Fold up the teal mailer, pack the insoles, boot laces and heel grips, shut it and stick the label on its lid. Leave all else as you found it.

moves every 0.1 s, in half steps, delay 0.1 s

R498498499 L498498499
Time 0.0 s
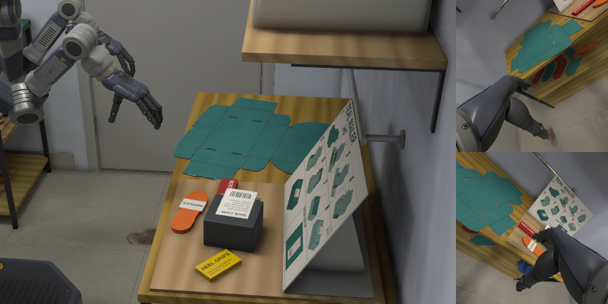C529 R444686624500600500600500493096t515488623i521606624m504606625r487607622l472604602e368688647 L410704733500600500400500507096t515512623i521394624m504394625r487393622l472396602e336711731

B501502499
B503507497
R498500499 L498500499 B505514494
B508522492
B511529489
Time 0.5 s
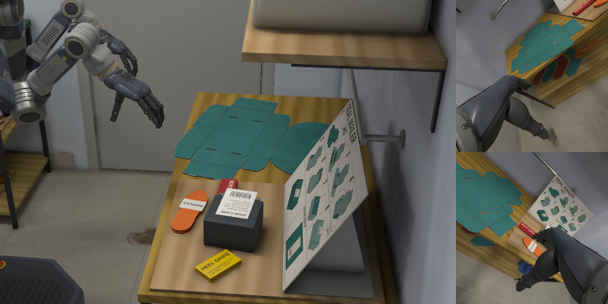C529 R446686627500600500600500491096t515488623i521606624m504606625r487607622l472604602e371688651 L414703736500600500400500509096t515512623i521394624m504394625r487393622l472396602e340711737

B514535486
B516541484
B518547482
B519551480
B521555478
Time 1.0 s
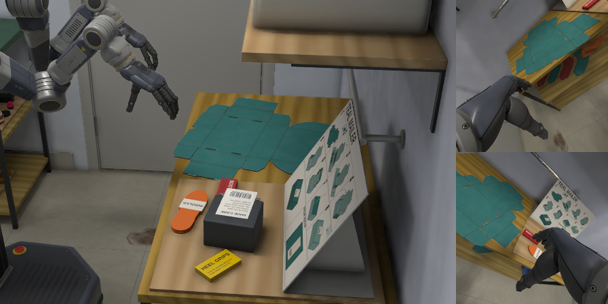C529 R454686640500600500599500485096t515488623i521606624m504606625r487607622l472604602e379688666 L429704751500600500401500514096t515512623i521394624m504394625r487393622l472396602e352711753

B523558477
B525561476
B525563475
B525565475
R496498498 B525565475
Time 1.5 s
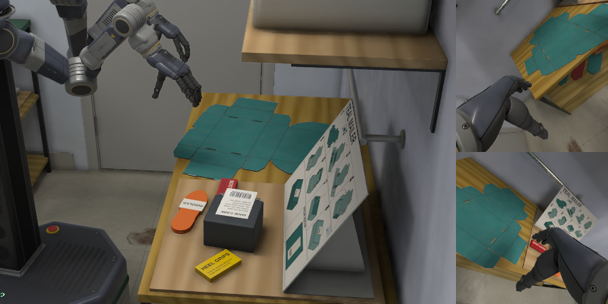C529 R471686661500600500597500475096t515488623i521606624m504606625r487607622l472604602e400688697 L456704774500600500403500524096t515512623i521394624m504394625r487393622l472396602e383711786

B526565475
B525563475
B524561475
B523559476
B522556478
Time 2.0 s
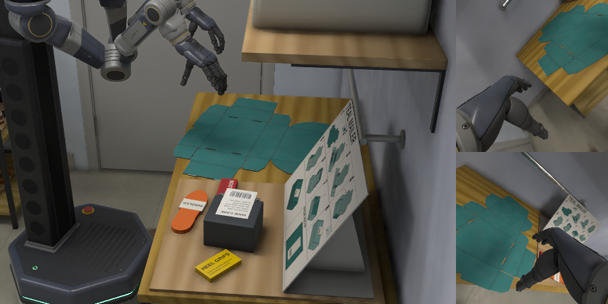C529 R488686680500600500594500466096t515488623i521606624m504606625r487607622l472604602e421688722 L484704794500600500406500533096t515512623i521394624m504394625r487393622l472396602e412711812

B520551480
B518546482
B516541484
B513535486
B511528489
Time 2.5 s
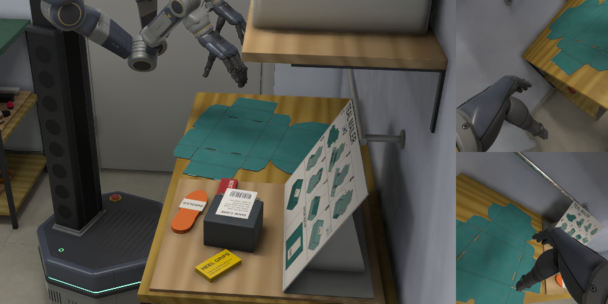C529 R501686692500600500592500460096t515488623i521606624m504606625r487607622l472604602e437688739 L505704806500600500408500540096t515512623i521394624m504394625r487393622l472396602e435711829

B508522492
B506515494
B503508497
hold
hold
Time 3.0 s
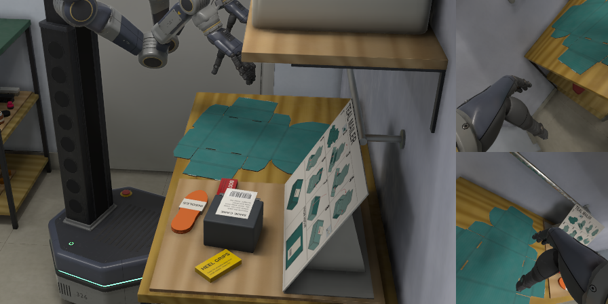C529 R505686695500600500591500458096t515488623i521606624m504606625r487607622l472604602e442688743 L511704809500600500409500541096t515512623i521394624m504394625r487393622l472396602e441711834

hold
hold
hold
hold
hold
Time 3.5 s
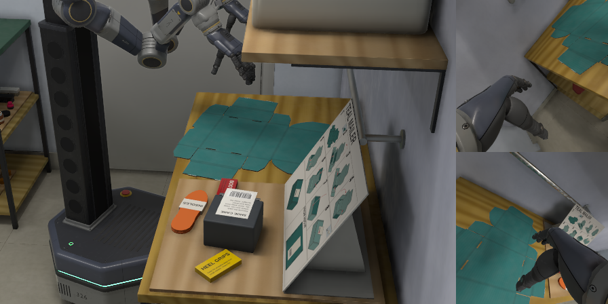C529 R505686695500600500591500458096t515488623i521606624m504606625r487607622l472604602e442688743 L511704809500600500409500541096t515512623i521394624m504394625r487393622l472396602e441711834

hold
L498500495500502500500
L505504478499508497500
L516512445498520495500e509496504
L520522407498534495500e519494512
L516530374496546494500e527494509
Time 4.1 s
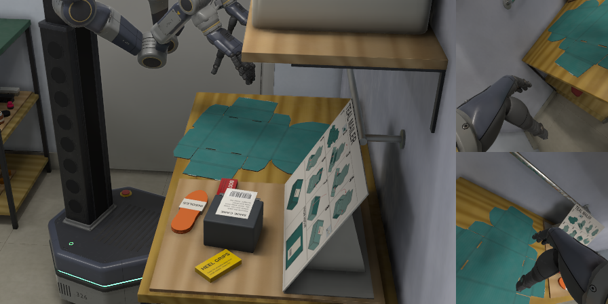C529 R505686695500600500591500458096t515488623i521606624m504606625r487607622l472604602e442688743 L514706801502600499414502551096t515512623i521394624m504394625r487393622l472396602e443711835

L502538349495552493500e530494504
L481546338493554492500e529494501
L461550342492552494500e530494499
L448548362491546496500e528494498
L445540392493538496500e521496497
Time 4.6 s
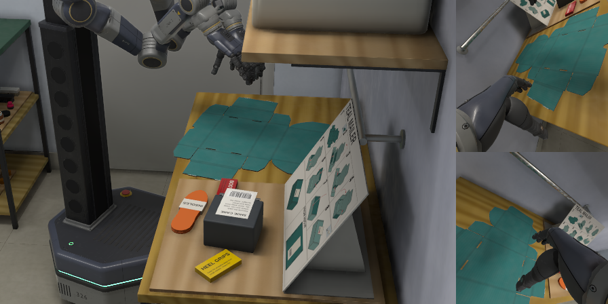C529 R505686695500600500591500458096t515488623i521606624m504606625r487607622l472604602e442688743 L510718760505600493448509585096t515512623i521394624m504394625r487393622l472396602e452709836

L455528428495526497500e513498496
L473514464496514498500e505500498
L490504488
hold
hold
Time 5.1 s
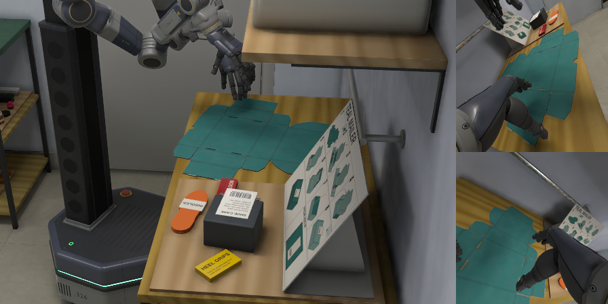C529 R505686695500600500591500458096t515488623i521606624m504606625r487607622l472604602e442688743 L503723747505599489463512592096t515512623i521394624m504394625r487393622l472396602e454708835

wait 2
L496498498
L494498499
hold
L498498499
hold
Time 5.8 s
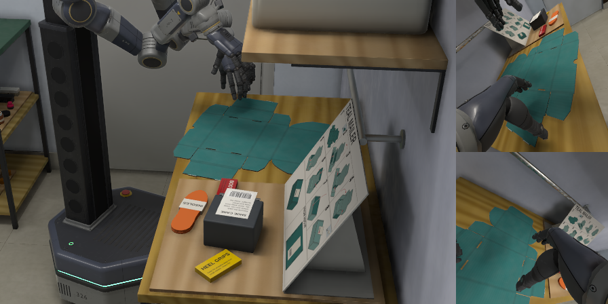C529 R505686695500600500591500458096t515488623i521606624m504606625r487607622l472604602e442688743 L502723747505599489463512592096t515512623i521394624m504394625r487393622l472396602e453709835

hold
hold
Li498500500m500512501r500507501l500501501
Li496500500m500543488r500533498l502518507
Li495500500m501559464r502562474l505549500
Lm502545454r502556453l507563474
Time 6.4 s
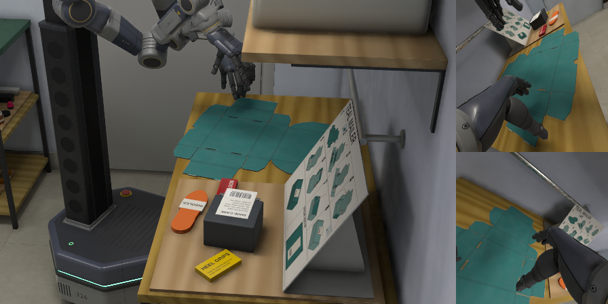C529 R505686695500600500591500458096t515488623i521606624m504606625r487607622l472604602e442688743 L503723747505599489462512592082t515512623i518394624m504435614r487428618l474416609e454708835

Li498500500m502521464r503533451l505545454
Lm501505484r502508471l503517458
Lm500502493l500501479
Lm500501495l501500496
Lr500499496l501500497
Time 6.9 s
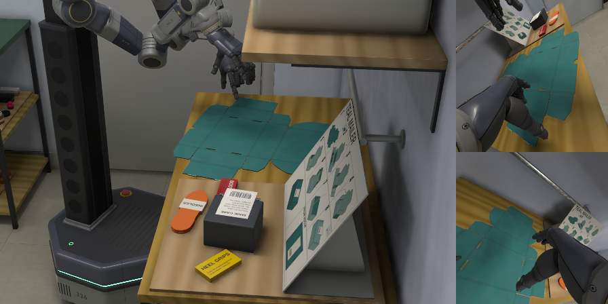C529 R505686695500600500591500458096t515488623i521606624m504606625r487607622l472604602e442688743 L503723747505599489463512592072t515512623i516395624m506456576r490461570l478461562e454708835

R499498497498498499500
R501496494496498500500 Lr500500498l500500498
R502494487492496498500e504508479 Lr500500499
R505490482489494499500e505514469
R505490478487492500500e506514465
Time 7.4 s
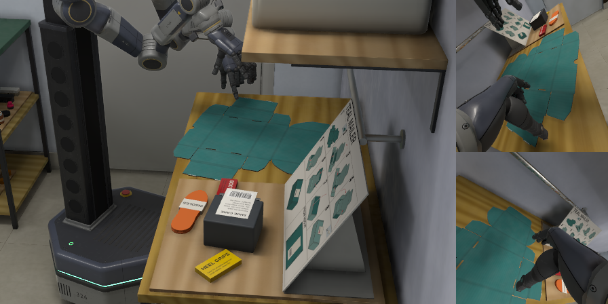C529 R506685693500600495592498461096t515488623i521606624m504606625r487607622l472604602e442688741 L503723747505599489463512592072t515512623i516395624m506457574r490460567l479461560e454708835

R506492474482488500500e505518460 Ll500499500
R507494472479486501500e503522454
R505498471479486503500e499522448
R505504471477484506500e496524442
R504510470475480510500e492526436
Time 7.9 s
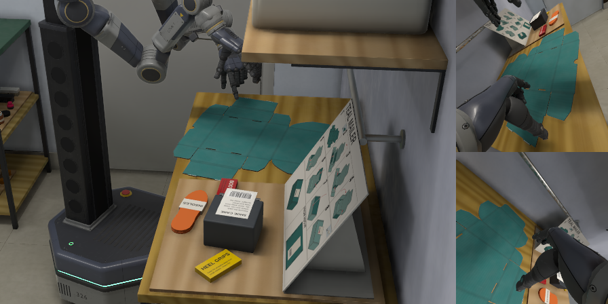C529 R508684684499597475597494475096t515488623i521606624m504606625r487607622l472604602e442695726 L503723747505599489463512592072t515512623i516395624m506457574r490460566l479461560e454708835

R499520470475478514500e487526433
R496532471476476517500e480528434
R491542473477476520500e472528435
R486554475477474524500e466528434
R480566477479472528500e461526436
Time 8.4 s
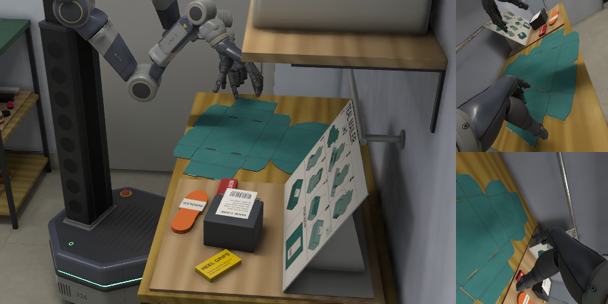C529 R507694676491587451600509497096t515488623i521606624m504606625r487607622l472604602e436702708 L503723747505599489463512592072t515512623i516395624m506457574r490460566l479461560e454708835

R482562482488472523500e462520438
R493538492500474509500e468510439
R501514498508476497500e473502437
R503506504513478493500e473500437
R498510508515478492500e470498440
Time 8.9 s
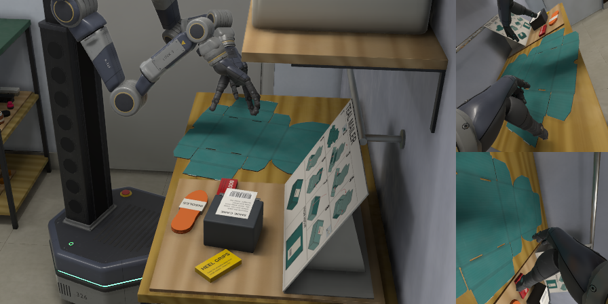C529 R506703674497586449596516521096t515488623i521606624m504606625r487607622l472604602e427705691 L503723746505599489463512592072t515512623i516395624m506457574r490460566l479461560e454708835

R489514513518480496500e465498444
R480518517519480498500e461498449
R477522520520480501500e459498453
R471526521521482502500e458498459
R467526526522486505500e458496463
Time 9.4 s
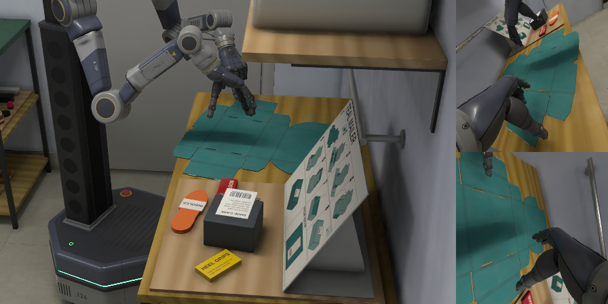C529 R501710679506593465590510541096t515488623i521606624m504606625r487607622l472604602e416705678 L503723746505599489462512592072t515512623i516395624m506457574r490460566l479461560e454708835

R464524527524486505500e458496468
R462522526524488505500e460496473
R461520528521490506500e462498478
R464518527521492506500e464496482
R468516524520494505500e467496486
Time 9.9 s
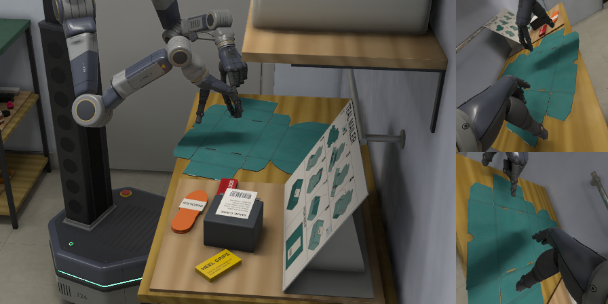C529 R492716687504599484585505552096t515488623i521606624m504606625r487607622l472604602e406705672 L503723746505599489463512592072t515512623i516395624m506457574r490460566l479461560e454708835

R471512521518494505500e472498488
R474508521515494505500e478498491
R479506516512496504500e483498494
R486504511508498502500e487498496
R490502506505500503500e493498496
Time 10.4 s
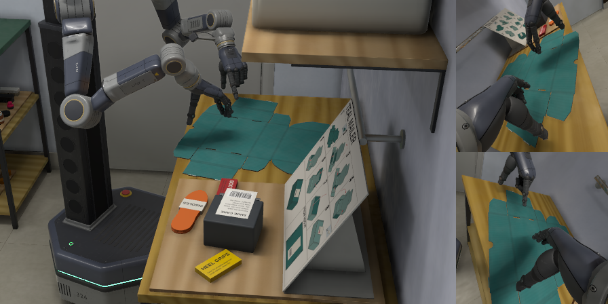C529 R486719693501600498583500556096t515488623i521606624m504606625r487607622l472604602e399704669 L503723746505599489463512592072t515512623i516395624m506457574r490460566l479461560e454708835

R494500504
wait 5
R497498501
hold
hold
hold
Rm500497500
Ri498500500m500480498r500487501l500497502
Ri496500500m500453483r500460494l502476507
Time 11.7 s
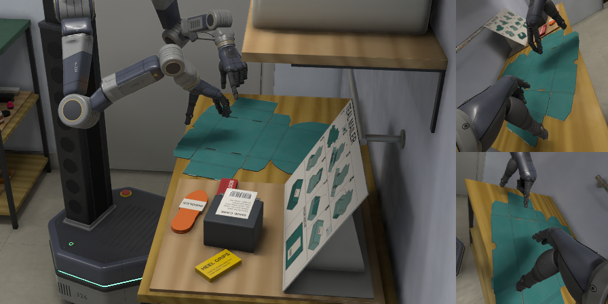C529 R485719693500600500583500556096t515488623i521606624m504605625r487606622l472604602e398704669 L503723746505599489463512592072t515512623i516394624m506457574r490460566l479461560e454708835

Ri495500500m502444459r502439468l506444494
Rm502459454r503448451l507438465
Ri498500500m502483466r502474452l505460454
Rr501494473l502489463
Rr500500490l500500487
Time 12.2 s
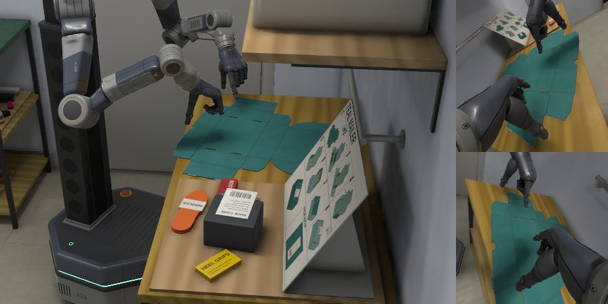C529 R485719693500600500583500556072t515488623i516604624m506544577r490540572l479537569e398704669 L503723746505599489463512592072t515512623i516394624m506457574r490460566l479461560e454708835

Rt500501500i499498500r500500497l500501494 L497500501t500498500i500501500
R497518501t500510501i499490501 L492520507t500490501i499509501
R497544501501498498500t500509501i500491501 L484548514t500488501i500511501
R499558502t500508501i500492501 L485544512t500487499i500515496
R499560502t500504501i500497501 Lt500488493i500514490
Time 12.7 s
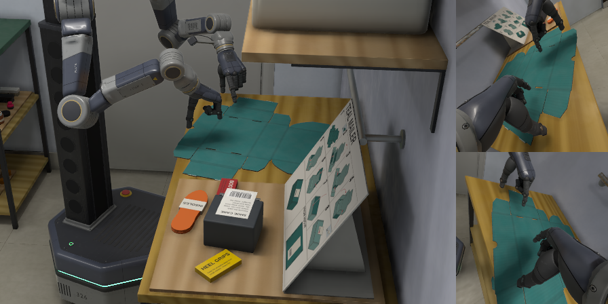C529 R485725693500600500582500557059t515496624i515596625m506543575r490540566l478539560e395707674 L501730748505599489462512592056t515502624i515405625m506457574r490460566l479461560e446709836

R499542502t500511501i500488501m500500498r500500499l501501499 Lt500487486i500515483
R500518500t500502500i500499500m500500499r500501500l501500500 Lt500488484i500508488
Rt500512501i500488501m500500498r500500499l501500499 Lt500495491i501503493
Rt500498499i500504499m500500501r500500501l500500501 Lt500498497i500499500
Rt500498499 Lt500495499i500505499m500500499r500500498l500500499
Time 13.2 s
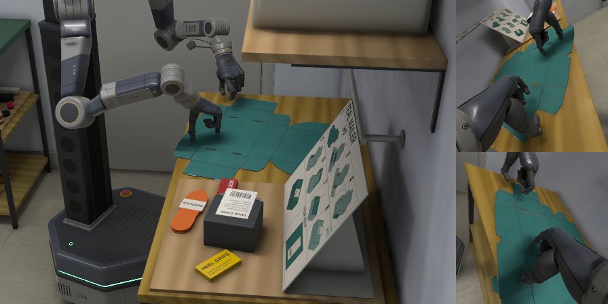C529 R485733693500600500582500557044t515506625i515586626m506543573r490540565l479539559e393709677 L500731748505599489463512592031t515485609i516421609m506457574r490460566l479461560e446709836

R497498501i500507499 Lt500499500i500501500m500500501r500500499l500501500
L499500502t501494499i501506498m500500499r500500498l500500499
Lt500501498i500499499r499500500
L498500504m500499500r500500501l500500501
L499500502t500502499m500500501l500500501
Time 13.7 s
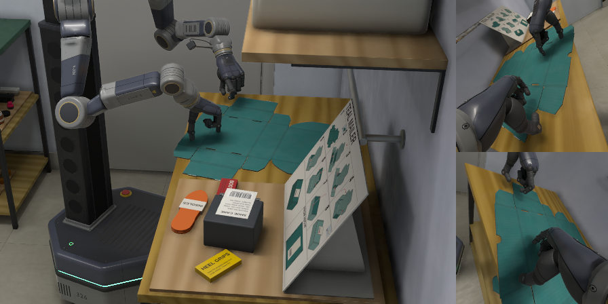C529 R485733693500600500582500557051t515502624i515592625m506543574r490540566l479539560e393709677 L500731748505599489463512592025t516481608i516426608m506457573r490460565l478461559e446709837

hold
hold
L497500501
R497504501 L497504501
R497510501 L497508501
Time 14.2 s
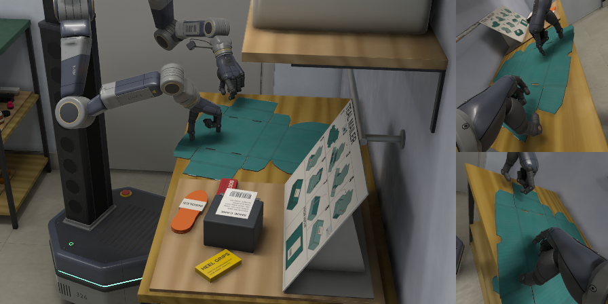C529 R485733693500600500582500557052t515502624i515592625m506543574r490540566l479539560e393709677 L500731749505599489463512592028t516483607i516423607m506457574r490460566l478461560e446709837

R497512501 L497508501
R497510501 L497508501
R497510501 L497510501
R497512501 L497510501
R498498499 L500496500
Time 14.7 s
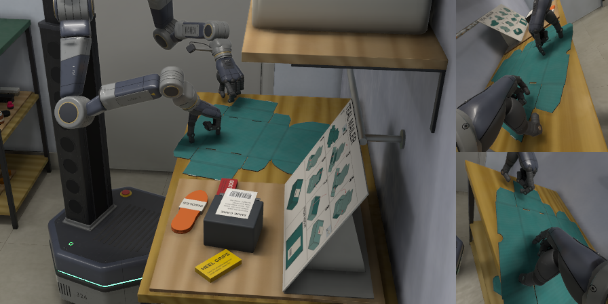C529 R484735693501600500582499557052t515501624i515592625m506543574r490540566l479539560e392709679 L500734749505599489463512592028t516483607i516423607m506457574r490460566l478461560e445709838

Rt500500501 L500492500
R500500500
hold
hold
hold
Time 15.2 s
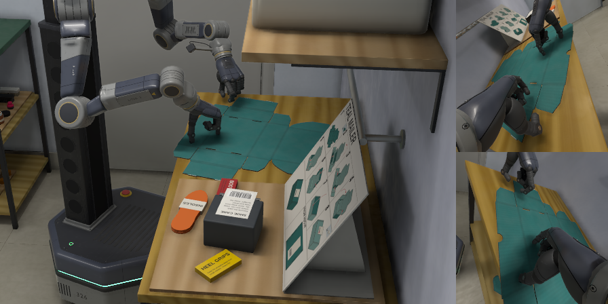C529 R484735693500600500582500557052t515501625i515592625m506543574r490540566l479539560e392709678 L500733749505599489463512592028t516483607i516423607m506457574r490460566l478461560e445709837

R498510499t501500499 L496522496
R498518499498502499500 L491542491
R497520501t500503500i500495500m500500499r500500499l500500499 L491532487
Rt501510501i500490501m500500497r500500497l500500497 L493512483
Rl501500497 L494502481
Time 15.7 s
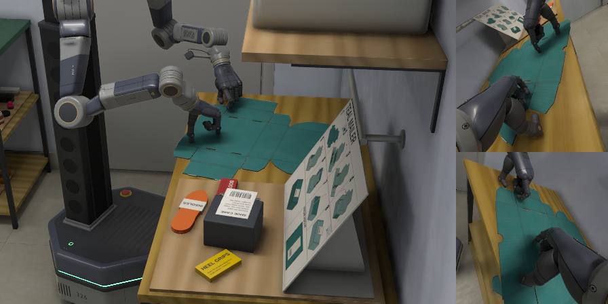C529 R484735694501600499583499556053t513500624i514592625m506544573r490540565l478539559e392710679 L499739746505599489463512592029t516483607i516423607m506457574r490460566l478461560e444709837

Rt502508501i501493501m500500497r500500497 L494498481499500502500
Rt502507501i501495501m500500497r500500497l501501497 L494486481
Rt502505501i501497501m500500497 L495472479t503498499
Rt502505501i501498500r500501498 L493456474496500498500e497512470
Rt502504501i501499500r500501500l500500501 L489446468492500498500t504496498e496514464
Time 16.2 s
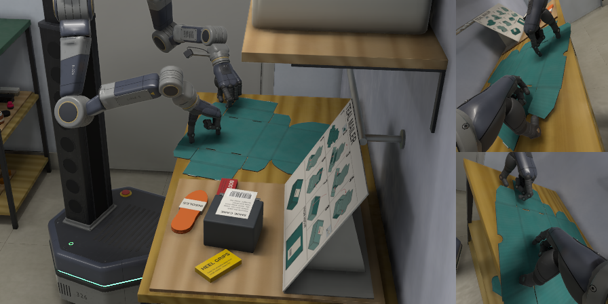C529 R485735693502600499583499556053t513499624i514590626m506544569r490540561l479540555e392710680 L498734744505599489463513592032t513486608i516423607m506457574r490460566l478461560e445711832

Rt502508501i501496500l500500501 L485448459492500498500t505495497e497514458
Rt503507501i502497501r500501500 L482458451492500498500t506495497e497514453
Rt503506501i502498501 L482472446492500498500e497514458
Rt503505501i502499501m500500501 L482490446494500499500
Rr500500501 L483506445495498497500t503501500
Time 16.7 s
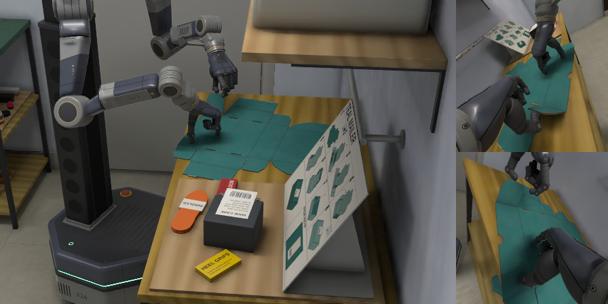C529 R484735693502600499583499556053t512499624i514591626m506544569r490541561l479540556e392710679 L494722733507598482463519591024t517479605i516423607m506457574r490460566l478461560e445714822

Rt503507501i502496501 L485520445493498496500t502503501
Rt503511501i502492501m500500499r500500499l500500499 L486538448491500496500t501506502
Rt503513501i502490501m500500497r500500497l500501498 L487542451487500496500t500505501
Rt503515500i502489500 L490546466487500494500t499504501
Ri502488500m500500497r500501497l501501498 L496548482489500495500
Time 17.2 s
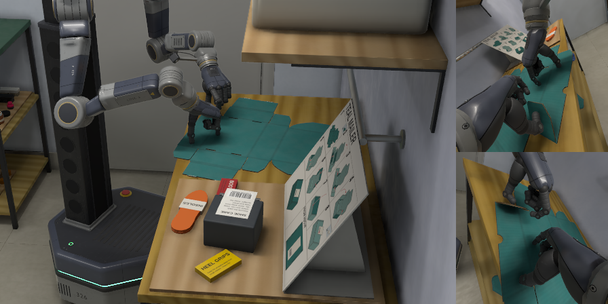C529 R485735693502600499583499556053t513500624i514591626m506544568r490541560l478541554e392710679 L490730720510596475464527589028t519483606i516423607m506457574r490460566l478461560e441715819

Rm500500497r500501497l500501498 L507526490t498502500
Rt502510501i501492501 L517496488500500500500e471512456
Rt502506501i501496501m500501498r499501498l500500498 L517486488504500502500t498501500e431518410
R496520500t502503501i501498501m500501500r499500500l501500500 L513490491505500503500e400508374
Rt502501500i501500500m500500502r500500502l501499501 L521488493507500504500e407490346
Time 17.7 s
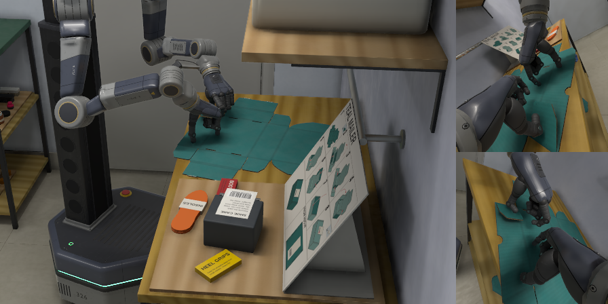C529 R485735693501600499583499556047t513505624i514588626m506544564r490543557l478542552e392710679 L493733717510596473464528589030t516485607i516423607m506457574r490460566l478461560e430716807

Rt502500500i501500500m500500503r500499503l501499503 L539482493510500503500e448474342
Rt502499500i501501500m500499504r500499504 L548482493512500504500t500500499e487464357
Rm500500504l500499503 L550482494513500504500t500499499e512458378
Rt501498500i501501500m500500504r500499503 L536486496510500503500e516468419
Rl500499502 L516492499t500499500
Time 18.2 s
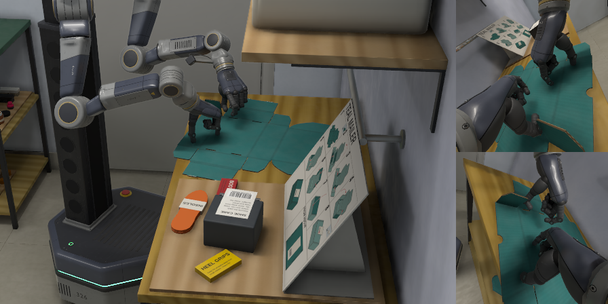C529 R485735693501600499583499556047t514505624i514589626m506544569r490541561l478540556e392710679 L504729716506598483463518591029t516484607i516423607m506457574r490460566l478461560e426707772

Ri501502500m500500502r500500502l501499502
Rm500500502r500500502
hold
Rt502497500l500500501
Rr500500501
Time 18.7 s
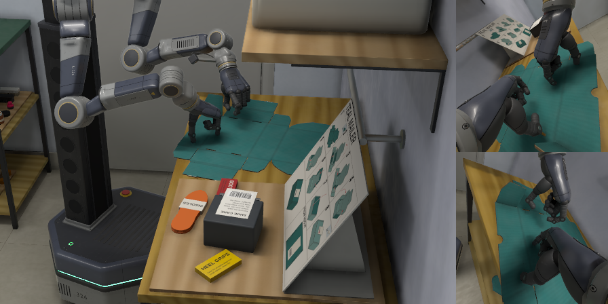C529 R485735693501600499583499556047t514505624i514589625m506544572r490541564l479539558e392710679 L505728716507598483463518591029t516483607i516423607m506457574r490460566l478461560e426707771

hold
Rm500500501 L489478499491500496500e483496498
L470446498478500491500e459498511
L454432502468500488500e450508542
L449438508466500487500e452518570
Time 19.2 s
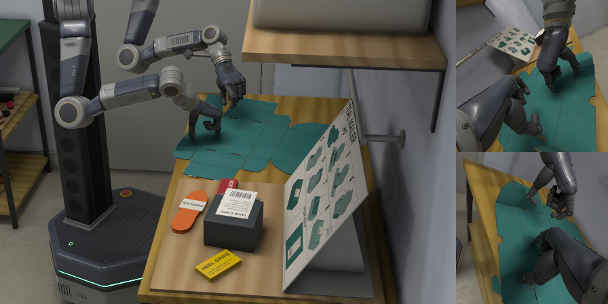C529 R485735693501600499583499556047t514505624i514589625m506544573r490541565l479539558e392710679 L499719715512594469464533587029t516483607i516423607m506457574r490460566l478461560e419708775

L449446508466500487500e442508562
L448450510467500486500e428490545
L462466508476500490500
L484488505
hold
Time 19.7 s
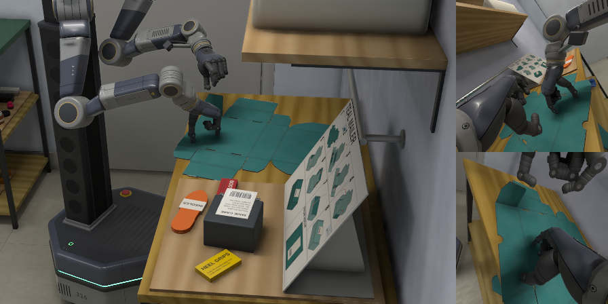C529 R485735693501600499583499556047t514505624i514589625m506544573r490541565l479539558e392710679 L489708716521583448468556576029t516483607i516423607m506457574r490460566l478461560e405707786

hold
hold
hold
L501502498
hold
hold
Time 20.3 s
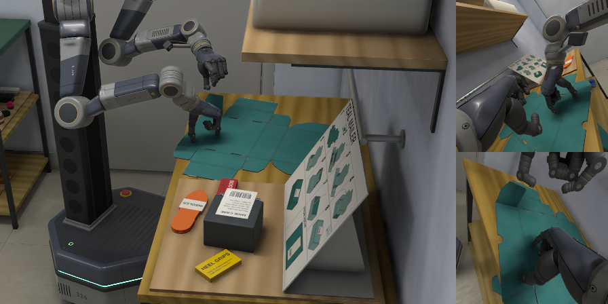C529 R485735693501600499583499556047t514505624i514589625m506544573r490541565l479539558e392710679 L489708716521583448468556577029t516483607i516423607m506457574r490460566l478461560e405707786

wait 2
L502500501
L505500503e511508514
L509502504e521516524
L510502507500502500500e528520530
L514502507502502501500e535522533
L516502508e545522540
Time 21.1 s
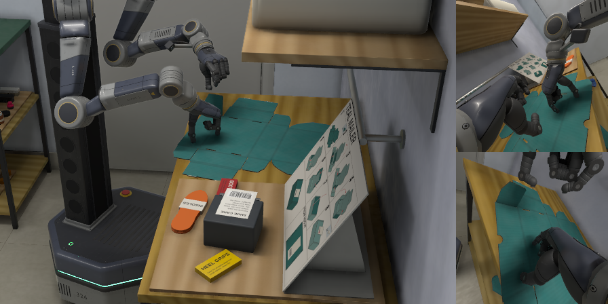C529 R485735693501600499583499556047t514505624i514589625m506544573r490541565l479539558e392710679 L491708717521583448469556577029t516483607i516423607m506457574r490460566l478461560e409710790

L518502509504502502500e551522546
L520500510e560520550
L521498511504502502500e566516556
L521498511506502501500e571512558
L524498510506502501500e576506558
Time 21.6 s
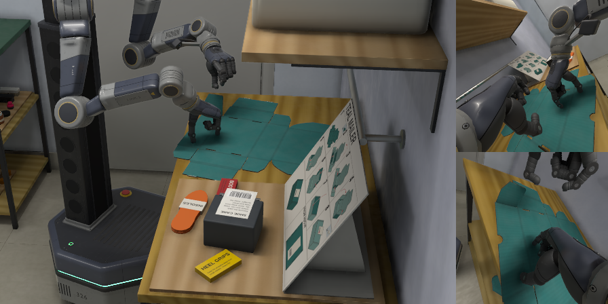C529 R485735693501600499583499556047t514505624i514589625m506544573r490541565l479539558e392710679 L496709720519585451469553579029t516483607i516423607m506457574r490460566l478461560e424715803

L524496510505502503500e580500558
L523494512505500503500e582492559
L523494512507500504500e581486557
L523494512507500504500e581478552
L522492509507500504500e576472549
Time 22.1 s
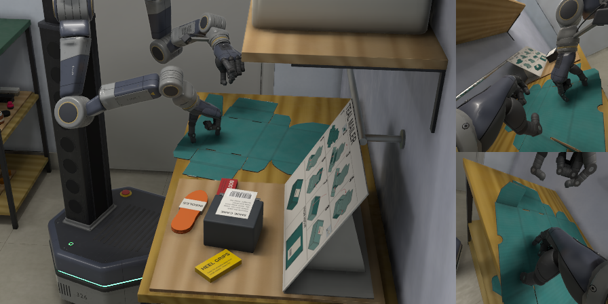C529 R485735693501600499583499556047t514505624i514589626m506544573r490541565l479539558e392710679 L503707723516589456469546583029t516483607i516423607m506457574r490460566l478461560e451713822

L522492509505498503500e571468545
L521490508506498501500e565466539
L518492509506498501500e560464532
L516492508505498503500e551464528
L514492507505498503500e543468522
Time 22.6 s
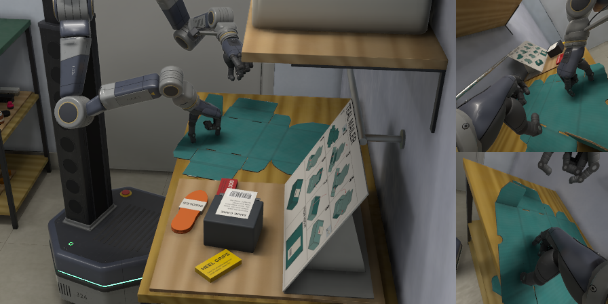C529 R485735693502600499583499556047t514504624i514589626m506544573r490541565l479539558e392710679 L509705726515591462467541585029t516483607i516423607m506457574r490460566l478461560e469703832

L512492504504498502500e535472515
L508494502504498502500e527478513
L505496503e518484509
L504498502e508492506
hold
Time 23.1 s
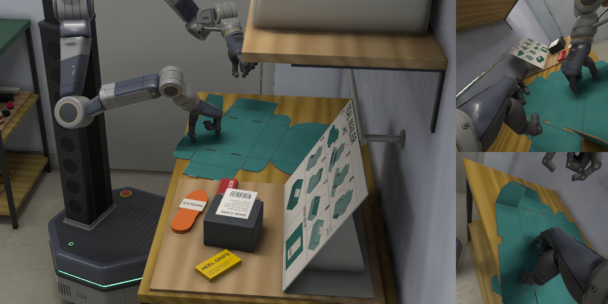C529 R485735693501600499583499556047t514504624i514589626m506544573r490541565l479539558e392710679 L511704727514593465465537586029t516483607i516423607m506457574r490460566l478461560e475698835

hold
R496496500 L524530496508500502500
R501476498 L548560493517500506500
R535474488502504501500i500502500m500500501r500500502l500500501 L557570493521500508500
R564488479500506500500 L556570495520500505500
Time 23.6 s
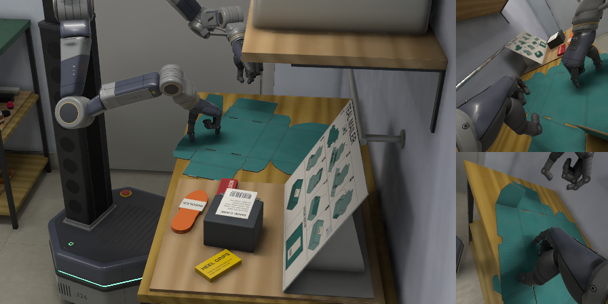C529 R485733693500600499583500556050t515502624i515591626m506544573r490541565l479539558e393709677 L517710726511595471464531588029t516483607i516423607m506457574r490460566l478461560e479696834

R581496473500506500500i500501500 L555568497520500505500
R581498472501508498500 L558564500517498506500
R582498470499508497500e565460468 L564556510512498504500e530478479
R582498470499508497500 L569546519506500501500
R581496472501508498500 L573536528
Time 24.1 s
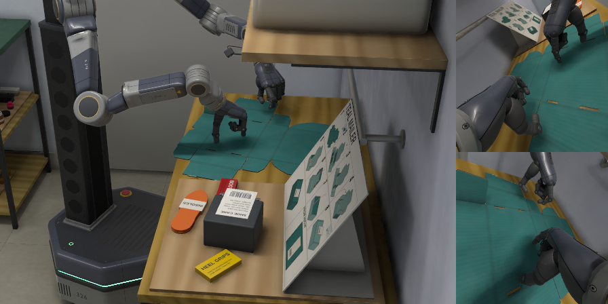C529 R508731685500600500587500550051t516502624i515592626m506544574r490541566l478539559e414697665 L536730727505599488462513592029t516483607i516423607m506457574r490460566l478461560e490689827

R575502475501508498500 L571528531500500500500
R546522485 L544518520
R514540494498502499500 L510514503
R496532498 L494516495
L495520493
